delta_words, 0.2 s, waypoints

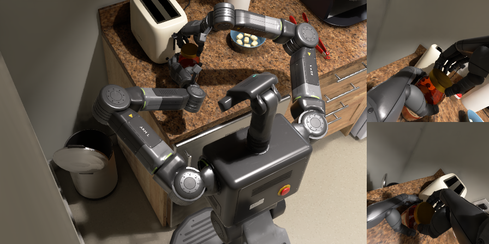R 75 1127 1119, -1 100 0, -84 -1 54, 59, tips 17 10 124, 20 84 125, 4 84 126, -13 76 121, -27 79 109. L 75 1188 1117, 42 30 86, 90 0 -44, 76, tips 15 -4 124, 21 -95 125, 4 -95 125, -13 -95 122, -27 -91 109. Camera 2217, 4 82 58, 100 -5 0

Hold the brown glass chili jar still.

R down 4 cw 6 close 15t496536492i499477497m502488499r500497500l500500500 L right 0 tipaway 0 close 15t501462494i499521500m500512499r500506500l500500500
